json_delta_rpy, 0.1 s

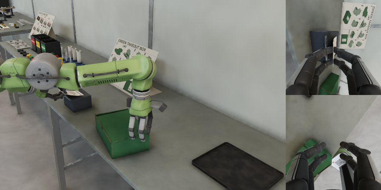R 655 -372 961, 0 0 -100, -68 -73 0, 35, tips 18 -26 146, 18 25 146, -18 25 146, -18 -26 147. L 463 222 908, 87 23 -43, 41 11 90, 0, tips 19 5 146, 18 -6 145, -18 -6 145, -18 5 146. Base. Camera 313 -1166 1522, 36 83 -42, 92 -39 1

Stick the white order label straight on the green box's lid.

{"left": {"position": {"x": 2.4, "y": -4.5, "z": 14.6}, "rotation": {"roll": 0.0, "pitch": 0.1, "yaw": -0.5}, "index": {"index_x": 0.0, "index_y": -0.4, "index_z": 0.9}, "middle": {"middle_x": 0.0, "middle_y": -0.9, "middle_z": 1.5}}}
